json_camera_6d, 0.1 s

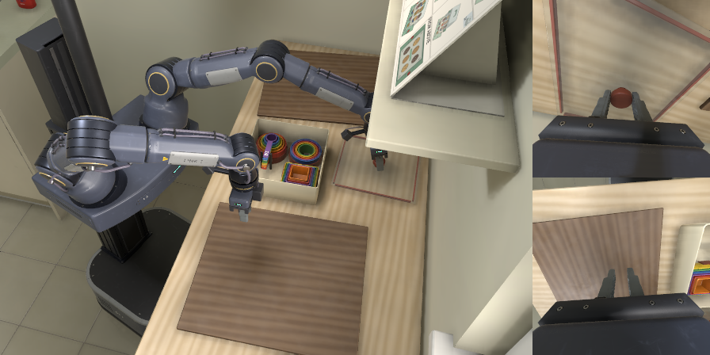R -53 90 1234, 0 65 76, 22 -74 63, 21. L 351 -49 1496, 24 64 73, 3 -76 65, 37. Base. Camera 1143, 0 -65 -76
{"right": {"position": [-0.053, 0.090, 1.234], "rotation": [-0.976, -0.166, 0.139, 0.217, -0.742, 0.635], "gripper": 0.021}, "left": {"position": [0.351, -0.049, 1.496], "rotation": [-0.971, 0.131, 0.200, 0.031, -0.761, 0.648], "gripper": 0.037}, "base": [0.000, 0.000, 0.000]}

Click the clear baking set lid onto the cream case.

{"right": {"position": [-0.054, 0.090, 1.234], "rotation": [-0.976, -0.166, 0.140, 0.217, -0.742, 0.634], "gripper": 0.021}, "left": {"position": [0.351, -0.077, 1.463], "rotation": [-0.969, 0.130, 0.211, 0.039, -0.760, 0.648], "gripper": 0.000}, "base": [0.000, 0.000, 0.000]}
